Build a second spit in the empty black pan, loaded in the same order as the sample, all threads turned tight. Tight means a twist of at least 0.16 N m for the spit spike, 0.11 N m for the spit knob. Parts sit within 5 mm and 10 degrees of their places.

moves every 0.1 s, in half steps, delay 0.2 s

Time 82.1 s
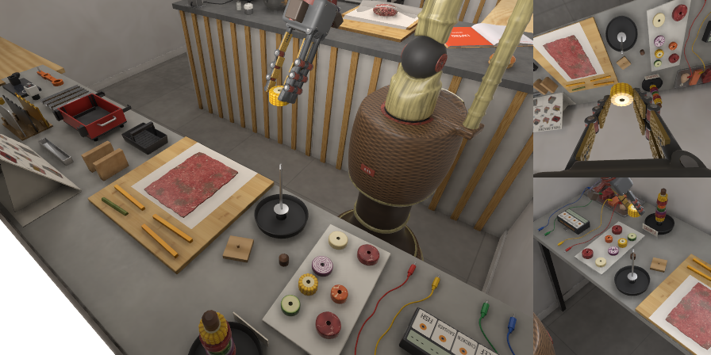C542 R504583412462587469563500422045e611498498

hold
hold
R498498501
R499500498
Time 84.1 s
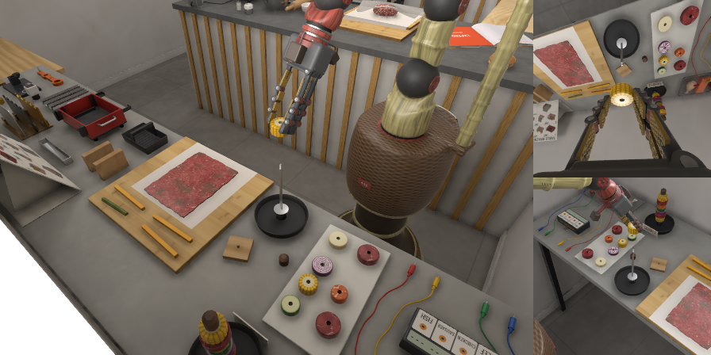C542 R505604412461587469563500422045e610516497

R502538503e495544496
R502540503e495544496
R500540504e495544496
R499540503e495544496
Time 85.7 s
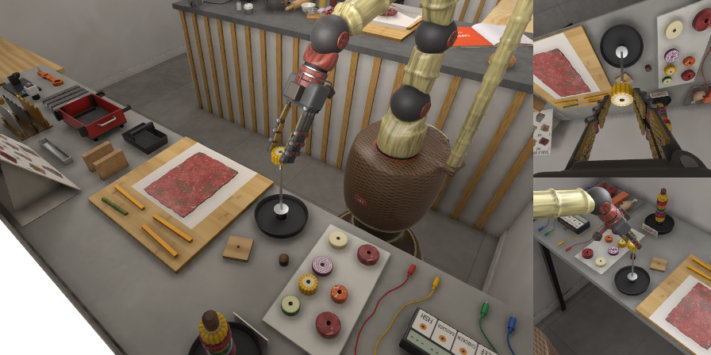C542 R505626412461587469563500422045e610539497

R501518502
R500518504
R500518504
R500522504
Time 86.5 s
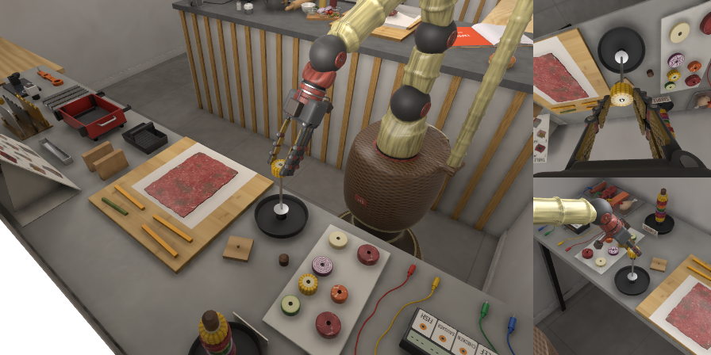C542 R505636412461587469563500422045e608540495

R502584503
R502582503
R502572503
R501562502
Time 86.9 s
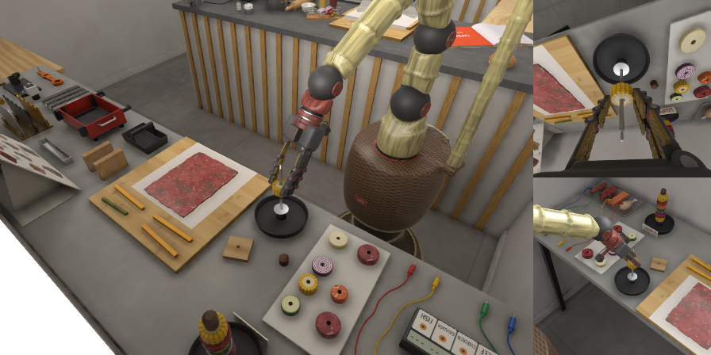C542 R505654411461587469563500422045e603542491

R499548503
R499538503
R501526502
R501514502
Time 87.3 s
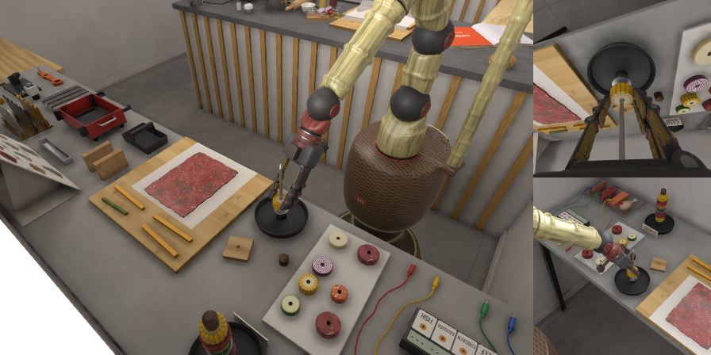C542 R504667412461587469563500422045e597545487

R501502502
hold
hold
R502498503499500498520
hold
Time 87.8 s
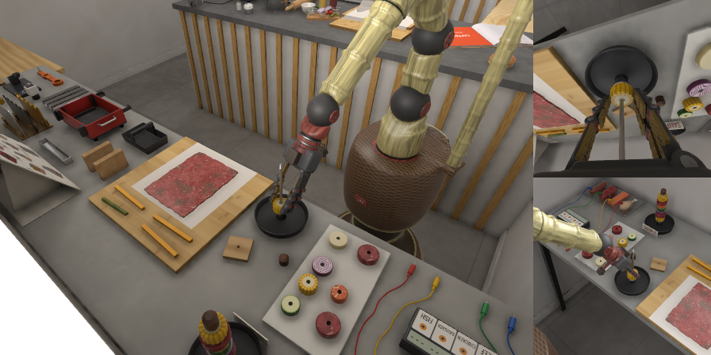C542 R504670412461587469563501422045e595546485

hold
R501498502
hold
hold
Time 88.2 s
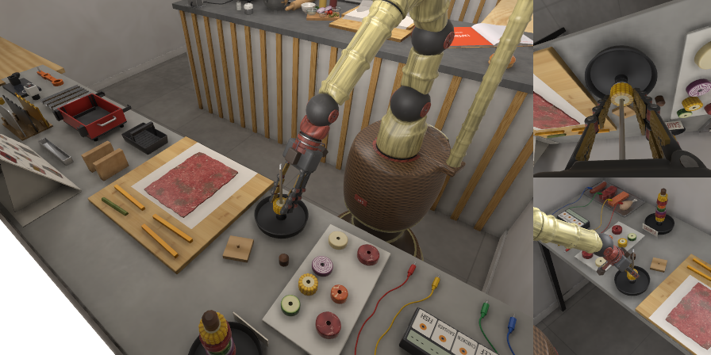C542 R505670412462587469563500422046e595546485

hold
hold
hold
hold
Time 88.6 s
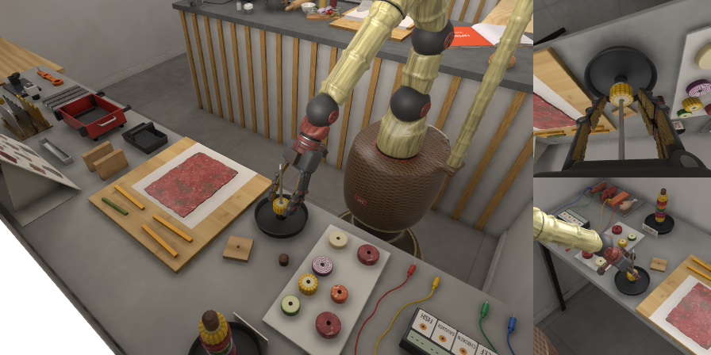C542 R505671411462587469563500422066e595546485

R504494507
R514490515
R530484526
R546476535
R553474528
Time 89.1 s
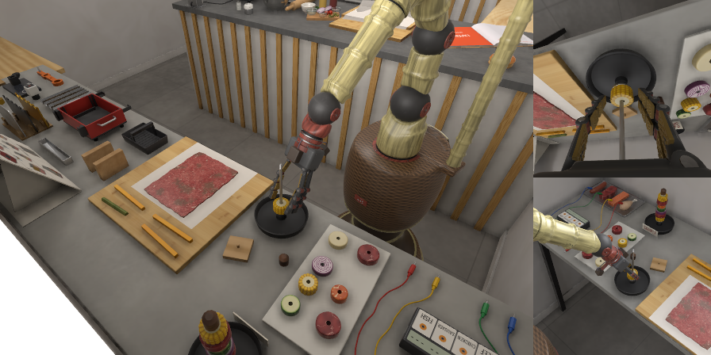C542 R508669414462587469563500422066e599545488

R550478509500498500500
R545486474500494500500
R542490438500490500500
R543494414500486500500
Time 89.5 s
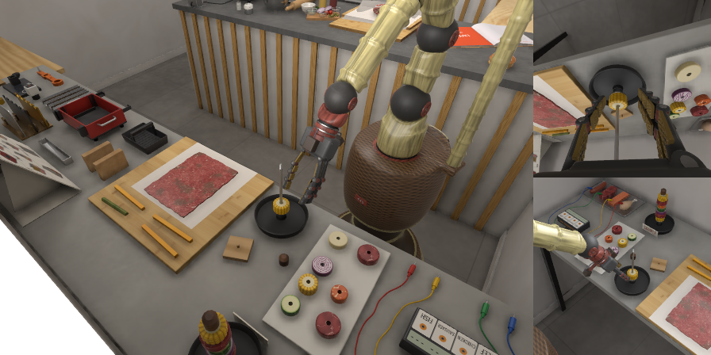C542 R517665417461587468564500423066e606543494

R544494401497484499500
R544492397497484499500
R538492396497484499500
R530492394496484500500
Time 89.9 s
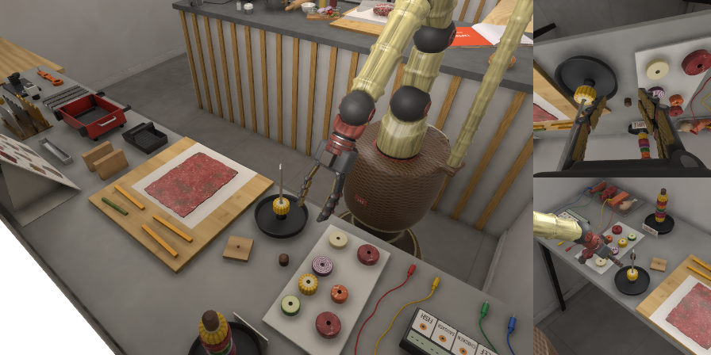C542 R526665398464586465571500429066e606544489

R522494392496484500500
R511494389496484500500
R504494389497484499500
R495494390497484499500
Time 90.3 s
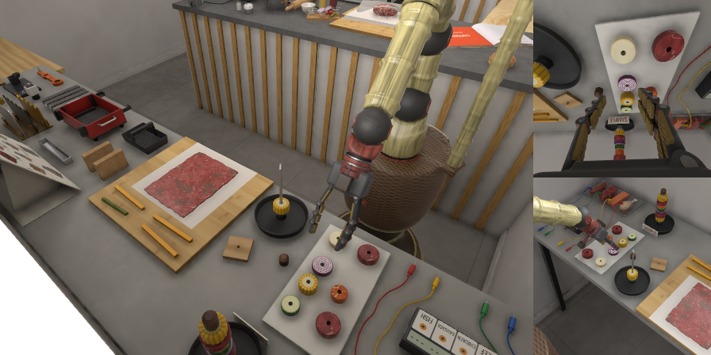C542 R532664374468586460578500438066e602546478

R488494390496484500500
R485496396496484500500
R486498407497486502500
R487504423497490502500
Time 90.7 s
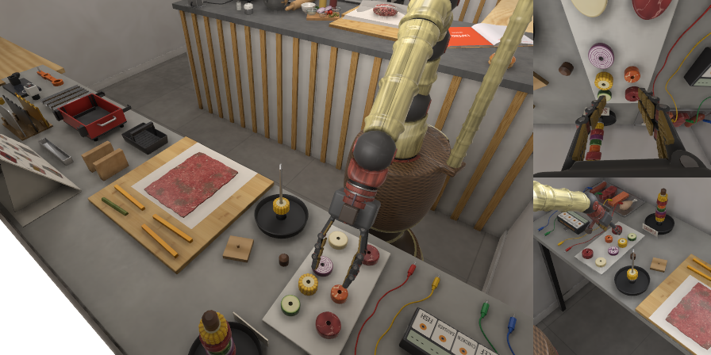C542 R531664347474586456585499448066e593553459

R489518445496492500500
R493522469
R495516489
R499506498
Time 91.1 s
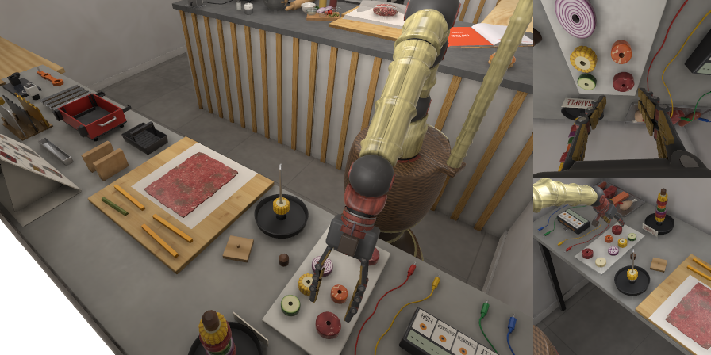C542 R529667335476585453588499453066e590558450

R498502501
hold
hold
hold
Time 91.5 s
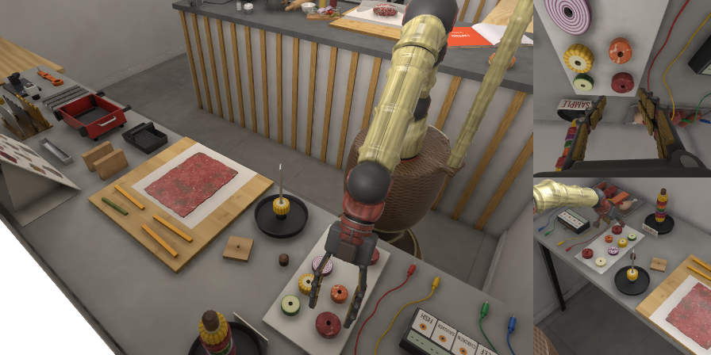C542 R528669333476585453588499453066e589560448

hold
hold
hold
R502494503
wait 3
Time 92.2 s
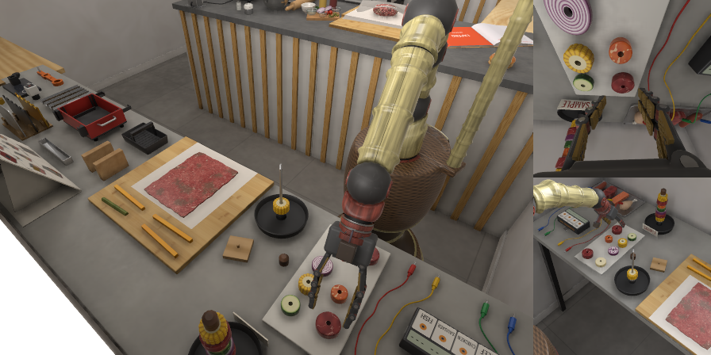C542 R528669333476585452588499453066e589560448

R500506500
R501516497
R500528496503498501500
R500532496
R500530496
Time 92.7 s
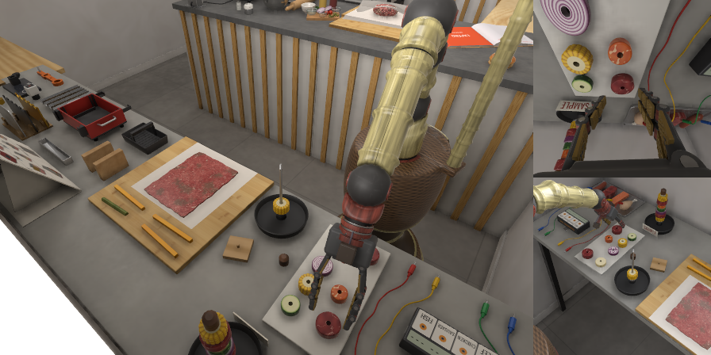C542 R528672333476585453588499453066e588562446

R499522498
R498514501
R498506501
hold
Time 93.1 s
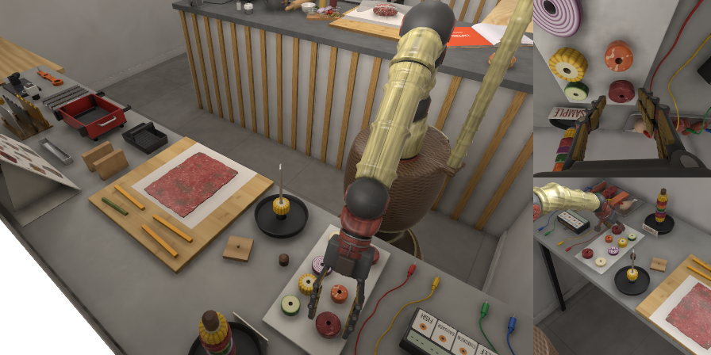C542 R528678331476585454589500454066e587564444

R501496502
hold
hold
R499496503500500500484
hold
